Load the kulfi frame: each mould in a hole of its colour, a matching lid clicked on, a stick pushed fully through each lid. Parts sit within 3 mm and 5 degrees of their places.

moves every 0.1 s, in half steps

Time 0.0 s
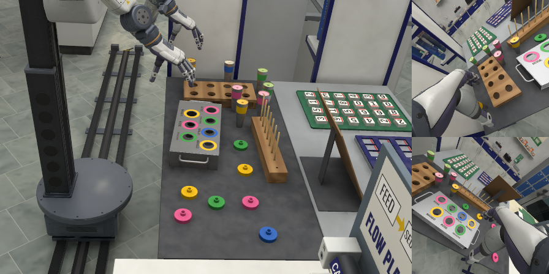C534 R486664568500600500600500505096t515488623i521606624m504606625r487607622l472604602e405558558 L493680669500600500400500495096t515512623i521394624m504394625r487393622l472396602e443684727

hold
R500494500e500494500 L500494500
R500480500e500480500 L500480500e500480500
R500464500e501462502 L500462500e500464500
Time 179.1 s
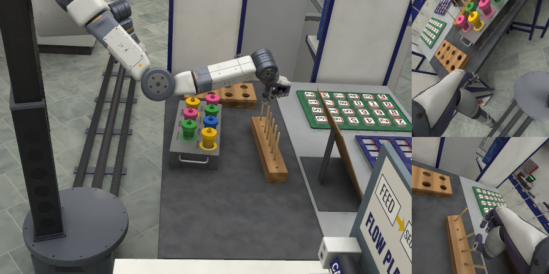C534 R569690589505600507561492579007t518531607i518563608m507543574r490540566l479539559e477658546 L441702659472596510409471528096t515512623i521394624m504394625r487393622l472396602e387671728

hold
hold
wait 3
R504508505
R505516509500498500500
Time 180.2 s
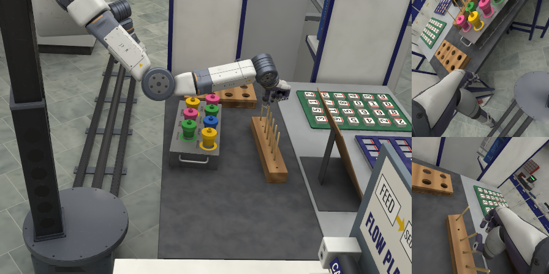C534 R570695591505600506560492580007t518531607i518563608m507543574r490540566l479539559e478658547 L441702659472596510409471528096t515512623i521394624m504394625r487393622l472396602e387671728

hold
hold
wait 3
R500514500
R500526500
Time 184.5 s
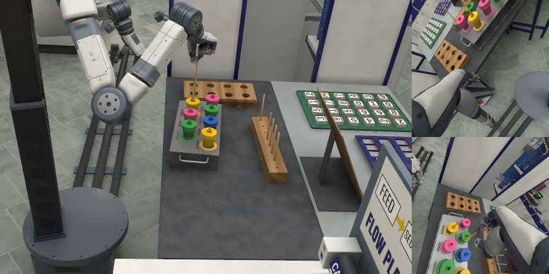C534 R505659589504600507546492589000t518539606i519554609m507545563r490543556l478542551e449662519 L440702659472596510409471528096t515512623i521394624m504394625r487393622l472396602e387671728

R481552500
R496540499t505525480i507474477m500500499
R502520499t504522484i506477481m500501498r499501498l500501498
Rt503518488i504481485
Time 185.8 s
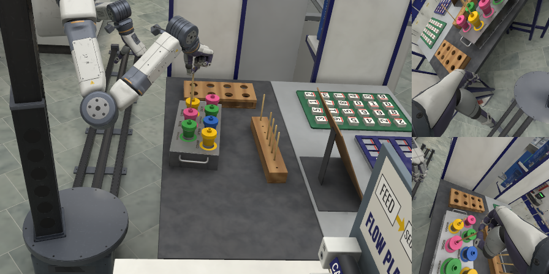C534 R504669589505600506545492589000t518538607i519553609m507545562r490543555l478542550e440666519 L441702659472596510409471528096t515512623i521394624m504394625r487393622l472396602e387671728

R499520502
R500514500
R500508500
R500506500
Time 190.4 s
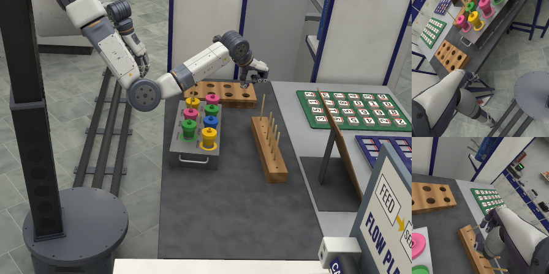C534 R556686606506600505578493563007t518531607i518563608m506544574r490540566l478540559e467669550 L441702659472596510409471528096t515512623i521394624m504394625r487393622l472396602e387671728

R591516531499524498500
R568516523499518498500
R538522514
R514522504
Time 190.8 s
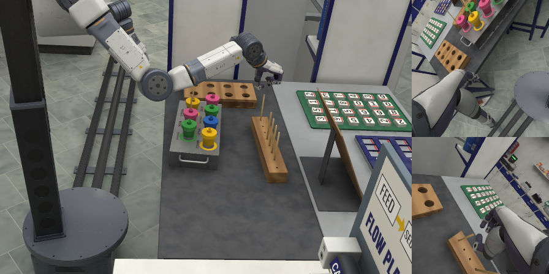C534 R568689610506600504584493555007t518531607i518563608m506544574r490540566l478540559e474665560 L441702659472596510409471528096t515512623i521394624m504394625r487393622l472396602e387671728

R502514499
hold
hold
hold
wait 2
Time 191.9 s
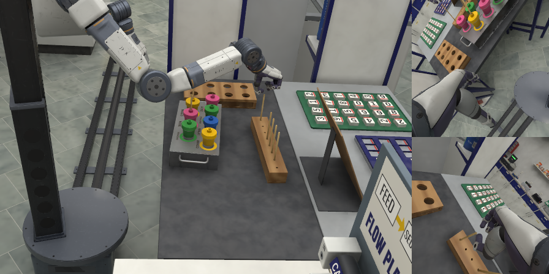C534 R568695610507600504584492554007t518531607i518563608m506544574r490540566l478540559e473666560 L441702659472596510409471528096t515512623i521394624m504394625r487393622l472396602e387671728

R499540502
R498532501
R498518501
hold
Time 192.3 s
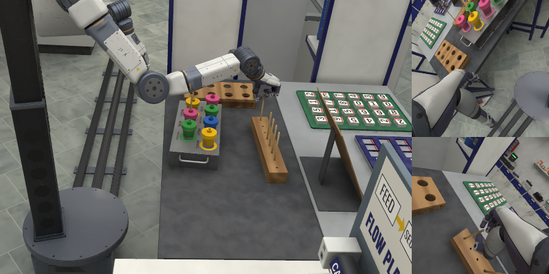C534 R567701610506600505584492554007t518531607i518563608m506544574r490540566l478540559e471668561 L441702659472596510409471528096t515512623i521394624m504394625r487393622l472396602e387671728

R500500500
Rt500504500i501495500
hold
Rt500504500i501495500
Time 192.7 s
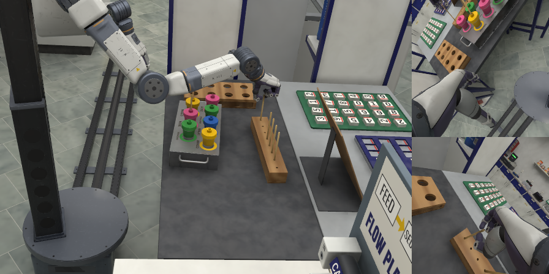C534 R567701610506600505584492554002t518535607i519559608m506544574r490540566l478540559e471668561 L441702659472596510409471528096t515512623i521394624m504394625r487393622l472396602e387671728

Ri500495500
Rt500502500i500495500
Ri500495500
Rt500498499i500499499
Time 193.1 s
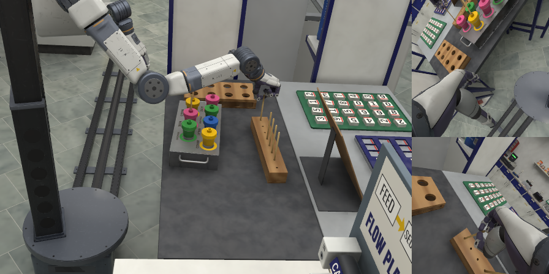C534 R567701610506600505584492554000t518537607i519554608m506544574r490540566l478540559e471668561 L441702659472596510409471528096t515512623i521394624m504394625r487393622l472396602e387671728

Rt501510493i502489493m500500498r500500499l501500499
Rt503519487i505481486m500500497r500500497l501500497
Rt502516491i503485490
R500498500t501512494i501490494m500500497r500500497
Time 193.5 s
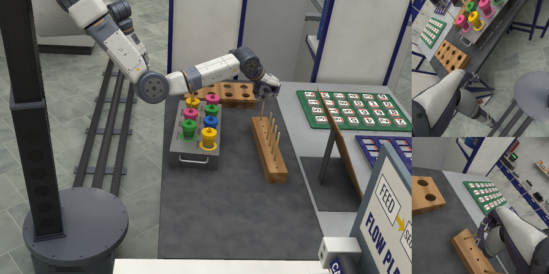C534 R567701610506600505584492554000t518540604i520550606m506544571r490540563l479540556e471668561 L441702659472596510409471528096t515512623i521394624m504394625r487393622l472396602e387671728

R500484500i502489493m500500497r500500497l500500498
R500464500t502513493m500500497l500500498
R501442498t502515491i502487491m500500497r500500497l500501498
R499428498t503518489i503484489m500500497r500500497l501501498
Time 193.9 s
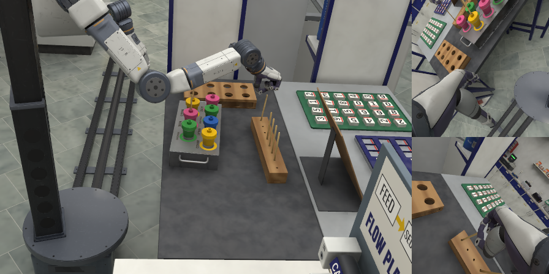C534 R568693610507600505584492554000t518540605i520550606m506544568r490540560l479540554e473667560 L441702659472596510409471528096t515512623i521394624m504394625r487393622l472396602e387671728

R496436495t503521485i504481485m500500497l500501498
R495464497t504524482i505479482m500500497r500501497l500501498
Rt505527478i506477478m500500497l500501498
Rt506528476i507476476m500501498
Rt505525480i506478480m500500497r500501498l500501498
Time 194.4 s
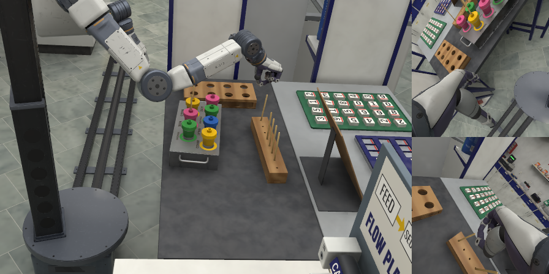C534 R567687610506600505584492554000t517541606i519550607m506544564r490541557l478542551e474665559 L441702659472596510409471528096t515512623i521394624m504394625r487393622l472396602e387671728

R500500500t504519485i505483485m500501497r500501497
Rt503515489i504487490l500501498
Rt502510492i503491493m500501497r500501498l500501498
Rt501508494i502494495r500501498
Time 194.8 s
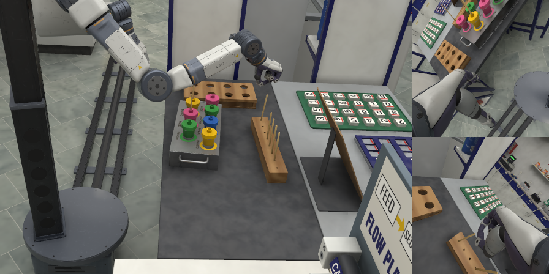C534 R567686610506600505584492554000t517540606i519550607m506545560r490542554l478543549e474665559 L441702659472596510409471528096t515512623i521394624m504394625r487393622l472396602e387671728

Rt501504496i502497497m500501498l499501498
R500496500t501503497i501499498m500500499l500500499
R500486500t500497499i500505500m500499505r500499502l501498502
R506490500t500490501i499512502m500498508r500498509l502495507
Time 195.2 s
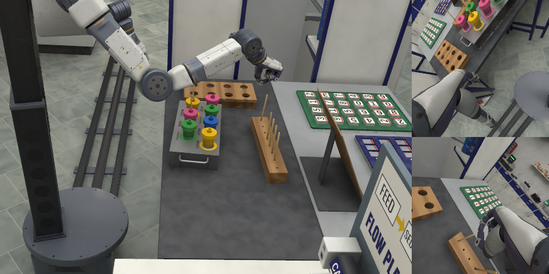C534 R567685610506600505584492554000t517539604i520553606m506545561r491542554l478542549e474665559 L441702659472596510409471528096t515512623i521394624m504394625r487393622l472396602e387671728

R516510499t500487502i499515502m500498511r500498513l502496511
R520530498t500491502i498511502l501498509
R516532499i498505501m500500506l500501505
R511522501499500498500i499500500m500500505l500500502
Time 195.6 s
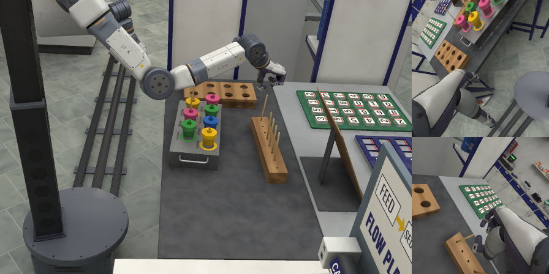C534 R570690609506600505584492554011t517529606i518566608m506543571r490540566l479539559e476664560 L441703659472596510409471528096t515512623i521394624m504394625r487393622l472396602e387671728

R504510501t500501500l500500501
Ri500498500
Ri500499500
Rt500501500
Rt500501500i500499500
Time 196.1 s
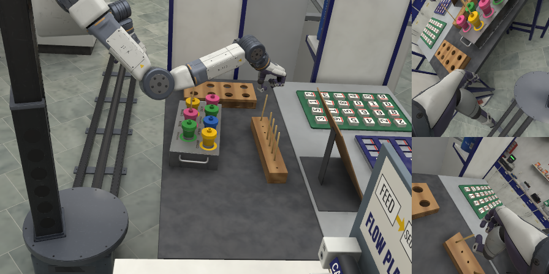C534 R571690609507600505584492554009t517530606i518564608m506543574r490540566l479539560e475664560 L441702659472596510409471528096t515512623i521394624m504394625r487393622l472396602e387671728

Rt500501500
Rt500501500
Rt500501500
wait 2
R500512500
R500524500
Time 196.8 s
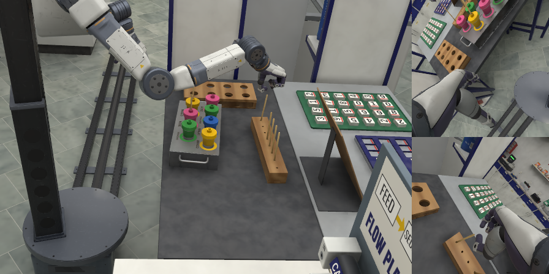C534 R571692609507600504584492554007t517531607i518563608m506543574r490540566l479539560e475664560 L441702659472596510409471528096t515512623i521394624m504394625r487393622l472396602e387671728

R498538501498498501500
R500544500
R500542500
R500534500
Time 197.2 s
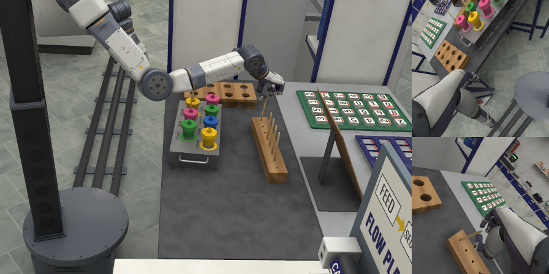C534 R571700609507600504583492555007t517531607i518563608m506543574r490540566l479539560e474665561 L441702659472596510409471528096t515512623i521394624m504394625r487393622l472396602e387671728

R498518501
hold
R500500500
R500500500501500502500t500504500i500494500
hold
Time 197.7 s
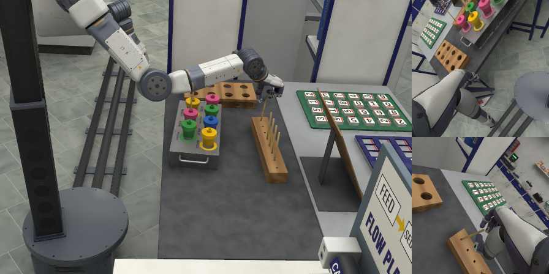C534 R570701610507600504583492555006t517531607i518562608m506543574r490540566l479539560e474666561 L441702659472596510409471528096t515512623i521394624m504394625r487393622l472396602e387671728

Rt500504500
Ri501494500
Rt500502500i501494500
Ri501494499
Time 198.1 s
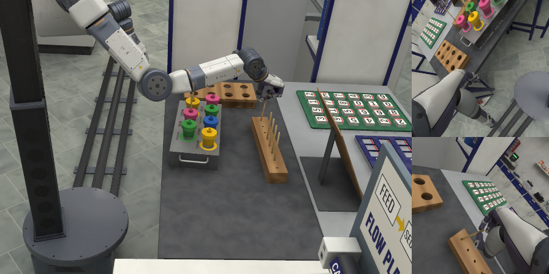C534 R570701610506600504583493555000t517536607i519555609m506543574r490540566l479539560e474666561 L441702659472596510409471528096t515512623i521394624m504394625r487393622l472396602e387671728

Ri500498499
Rt501510494i502489493m500500499r500500498l500500499
Rt503521485i504480484m500500497r500500497l500500497
Rt505528477i507475475l501500497
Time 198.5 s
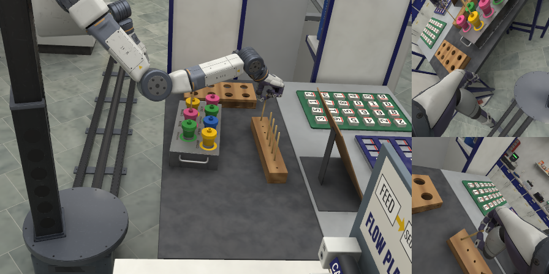C534 R570701610506600504583493555000t517537606i519552608m506543573r491540565l479539558e474666561 L441702659472596510409471528096t515512623i521394624m504394625r487393622l472396602e387671728

R500498500t505527478i506475476m500500497r500500497
R500484500t505529477i507473475m500500497r500500497l501501497
R502468499t505527479i507474477m500500497
R502446499t504523482i506476480m500500497r499500497
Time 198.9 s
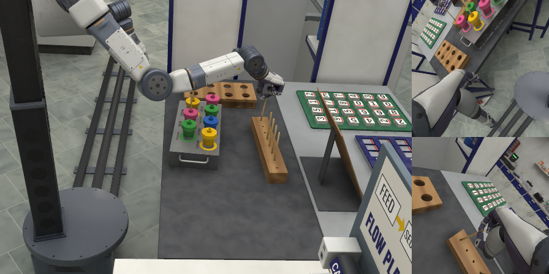C534 R570698610506600504583493555000t517538606i519553608m507543569r491540561l479540555e474665561 L441702659472596510409471528096t515512623i521394624m504394625r487393622l472396602e387671728

R499434498t504520486i505479484m500500497r499500497l500500498
R493426498t503516489i504483487m500500497l500500498
R484428496t502514491i503485490m500500497r500501497l500500498
R464436492m500500497l500501498
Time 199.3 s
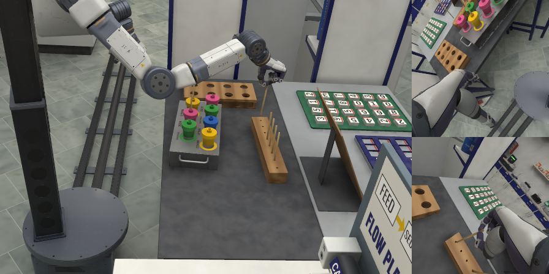C534 R569684609506600504583492555000t517537606i519552609m507543566r490540558l479540553e476663559 L441702659472596510409471528096t515512623i521394624m504394625r487393622l472396602e387671728

R441444485
R418454477t503516489i504484488m500501498r500501499
R402460473t503519487i504481486r500501499l500501499
R395464471t504522484i505479483m500502499
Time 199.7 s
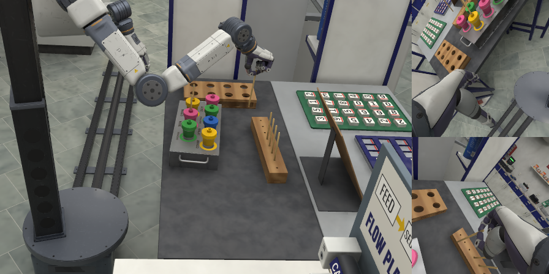C534 R554674605507600504584492554000t517537606i519552608m507544563r490541557l478541551e470667552 L441702659472596510409471528096t515512623i521394624m504394625r487393622l472396602e387671728

R393464472t505524482i506477480r500502499
R393464472t505527479i507475477
R395464471t505529476i507473474e453518462
R406468474
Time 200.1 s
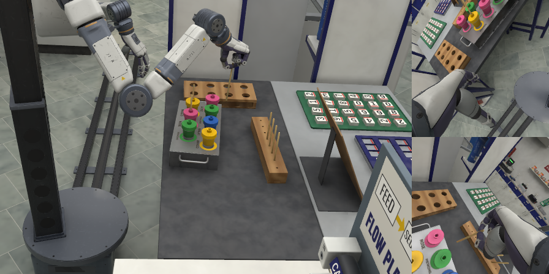C534 R534667600507600504584492554000t517537606i519552609m507545562r490543556l478542551e460671543 L441702659472596510409471528096t515512623i521394624m504394625r487393622l472396602e387671728

R420476478
R450494486t506528476
R475510493
Rt505527477i507474475
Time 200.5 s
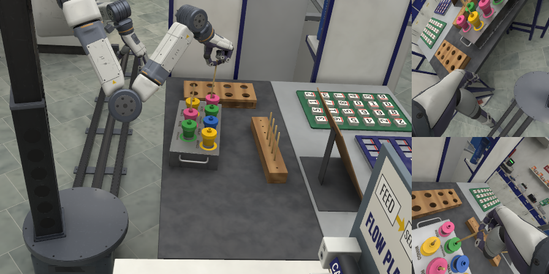C534 R522665597507600504584492554000t517538606i519553609m507545562r490543556l478542551e454672539 L440702659472596510409471528096t515512623i521394624m504394625r487393622l472396602e387671728

Rt505524481i506476479m500500499r499501499l500501499
Rt504520485i505479483m500501498r499501498
Rt503516489i504483487
Rt503514490i504485489m500500499r500500499
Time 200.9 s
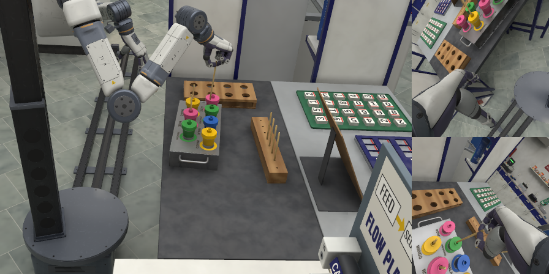C534 R522665597506600504584493555000t517537607i519552609m507546561r490544554l478543550e454673539 L441702659472596510409471528096t515512623i521394624m504394625r487393622l472396602e387671728

R500502500m500499501r500500501
hold
hold
Rt502514492i503486490m500500501l500499501
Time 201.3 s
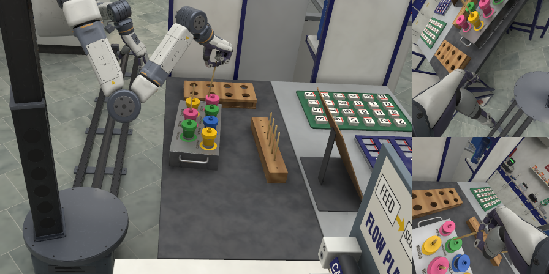C534 R522666597506600504583493555000t518537606i519552608m507545562r490544555l478543550e454673538 L441702659472596510409471528096t515512623i521394624m504394625r487393622l472396602e387671728

hold
Rt502515491i504485489
R500490500t502516490i504484488
R500476500
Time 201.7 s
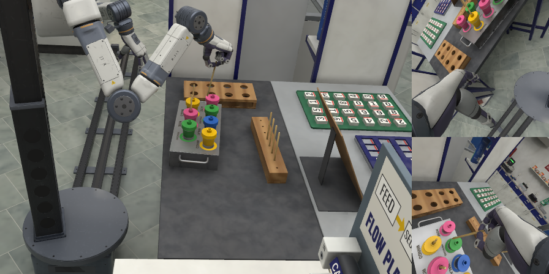C534 R522665597506600504583493555000t518537606i519552608m507545562r490544556l477542550e454672539 L441702659472596510409471528096t515512623i521394624m504394625r487393622l472396602e387671728

R500476500494500495500t502517489i504483487r500499500
R501494502486500490500t502518489
R501512502483500484500
R501520502485500486500
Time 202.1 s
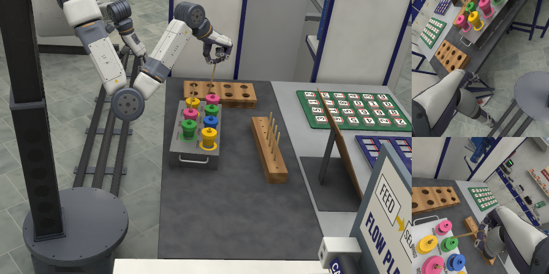C534 R522663597512599497583492555000t517537606i519552608m507545562r490543556l477542550e456671538 L441702659472596510409471528096t515512623i521394624m504394625r487393622l472396602e387671728

R498518501489500491500
hold
R500504500t503518489i504484488l501500500
Rt504521486i505482485
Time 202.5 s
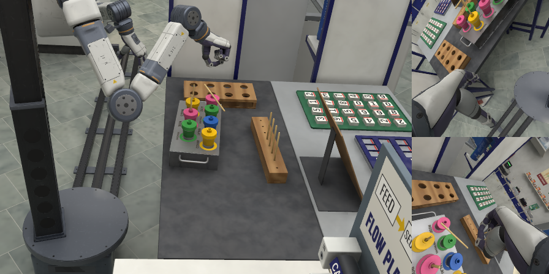C534 R522666597516598492583491556000t517540605i520549607m507545562r490543556l478542550e455671537 L441702659472596510409471528096t515512623i521394624m504394625r487393622l472396602e387671728

Rt505524483i506479481
Rt505526479i506477477
Rt506527478i507476476
Rt505526478i506476477
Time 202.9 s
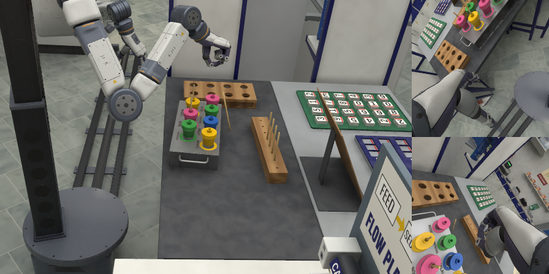C534 R522666597516598492583491556000t517541605i519550607m507545562r490543556l478542550e455672537 L441702659472596510409471528096t515512623i521394624m504394625r487393622l472396602e387671728

Rt504521483i505480482m500501498r500501498l500501499
Rt503515489i504486488l500501498
Rt502511492i503490491m500501497r500501498
Rt502508493i503492493r500501498l500501498
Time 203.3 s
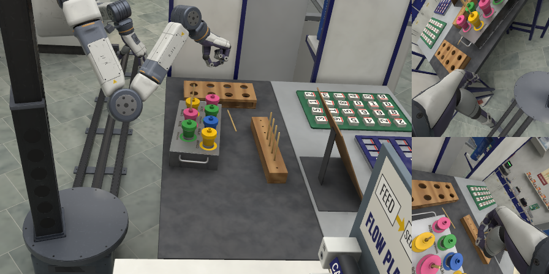C534 R522666597516598492583491556000t517541605i519550607m507546560r490544554l478543549e455672537 L441702659472596510409471528096t515512623i521394624m504394625r487393622l472396602e387671728

Rt502506494i502494494m500501498r500501498
Rt501501498i501498498m500501498
Rt500497500i500502500m500500501r499501500l500500501
Rm500499504r500499503l501498503
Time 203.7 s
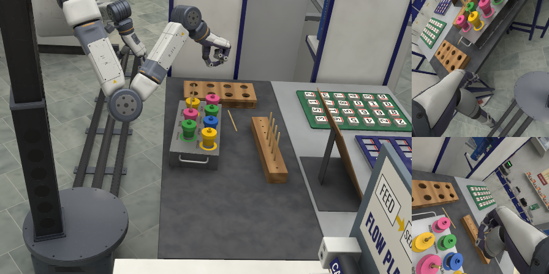C534 R522666597516598492583491556000t517540604i520551606m507546559r490544553l477543548e455672537 L441702659472596510409471528096t515512623i521394624m504394625r487393622l472396602e387671728

Ri500502501m500498506r500499505l501498505 B502508500
Rt501503498i501497498m500498506r500498505l502498505 B506522500
Rt503516491i504486490m500499505r500499504l501499504 B510538500
Rt505525482i506478480m500500502r500499501l501500501 B513547500
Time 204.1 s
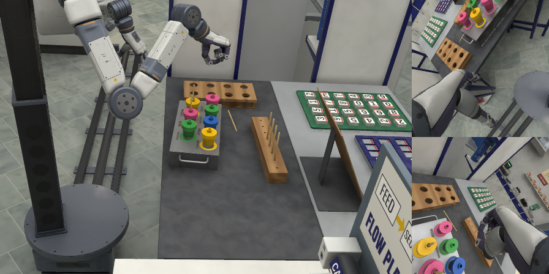C534 R522666603516598493583491555000t517540603i520550606m507544566r490542559l479541553e454672546 L440702666472595511409470528096t515512623i521394624m504394625r487393622l472396602e387671737

Rt505525481i506479480m500501498r500501498l500501499 B513549500
Rt504521485i505481484m500500497l500501498 B511544500
Rt504516488i505485488m500500497r500501497l500501498 B509532500
Rt503512491i504488491m500500497l500501498 B504515500
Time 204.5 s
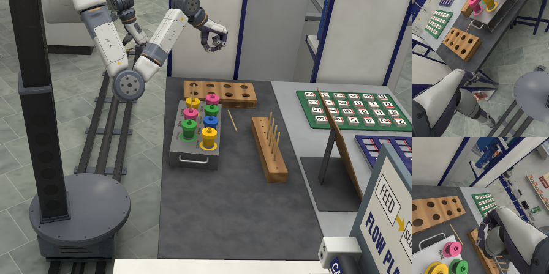C534 R521665626516598491583491556000t517541604i519551606m507545564r490543557l478542552e453672565 L439703688472596509409471528096t515512623i521394624m504394625r487393622l472396602e386671756

Rt502507494i503492494r500501498
Rt501503497i502496497m500501497r499501498l500501498
Rt500498500i501501500m500501497r499501498
Rt500496501i501503501m500501500
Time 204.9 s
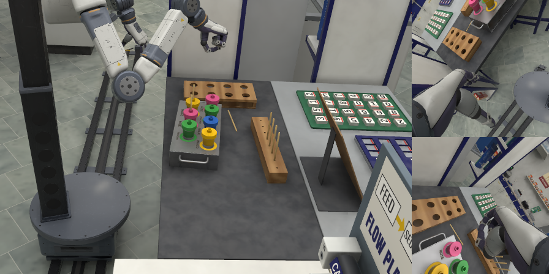C534 R521666624516598492583491555000t517540603i521550606m507546560r490544554l478543549e453671565 L439702686472596510409471528096t515512623i521394624m504394625r487393622l472396602e386671756

Rm500499503r500499502l501498502
Rt501500500i500499500m500498506r500498504l501498504
Rt502514492i502487491m500498506r500498505l501498504
Rt500500502i499501502m499499511r500498510l501498509
